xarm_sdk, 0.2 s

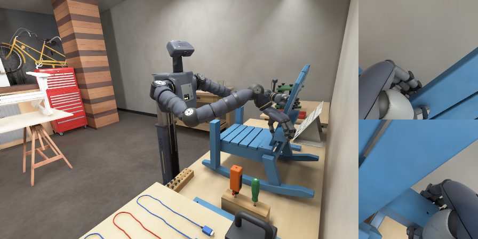R 713 -147 326, 1 -1 -100, 100 -5 1, 44, tips 16 31 124, 20 89 125, 3 90 125, -13 91 122, -28 88 109. L 727 178 420, 39 -92 5, -90 -36 25, 14, tips 16 -32 124, 21 -61 125, 4 -61 125, -13 -62 122, -27 -67 109. Base. Camera 825 -990 664, -60 74 -30, 79 61 -7
right.set_servo_cartesian([713.3, -147.3, 325.7, 179.6, 0.3, 87.3])
right.set_gripper_position(388)
right.move_thumb(15.6, 30.8, 123.7)
right.move_index(20.3, 89.0, 125.4)
right.move_middle(3.2, 90.3, 125.3)
right.move_ring(-12.9, 91.2, 121.8)
right.move_little(-27.7, 87.6, 109.0)
left.set_servo_cartesian([726.6, 178.2, 419.6, 79.4, -75.2, 33.1])
left.set_gripper_position(125)
left.move_thumb(15.8, -32.1, 124.4)
left.move_index(20.8, -61.4, 125.3)
left.move_middle(4.1, -61.0, 125.2)
left.move_ring(-12.7, -62.1, 121.7)
left.move_little(-27.1, -66.7, 108.6)
base.move(0.0, 0.0, 0.0)

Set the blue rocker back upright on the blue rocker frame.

right.set_servo_cartesian([712.2, -144.9, 330.5, 178.6, 0.4, 88.3])
right.set_gripper_position(257)
right.move_thumb(20.6, 70.4, 103.2)
right.move_index(20.1, 63.8, 123.1)
right.move_middle(3.8, 77.8, 124.0)
right.move_ring(-12.4, 85.8, 121.8)
right.move_little(-27.2, 88.2, 109.5)
left.set_servo_cartesian([725.1, 180.4, 418.4, 79.7, -75.2, 32.9])
left.set_gripper_position(121)
left.move_thumb(15.8, -31.1, 124.4)
left.move_index(20.8, -62.4, 125.3)
left.move_middle(4.1, -62.0, 125.2)
left.move_ring(-12.6, -63.1, 121.7)
left.move_little(-27.0, -66.8, 108.6)
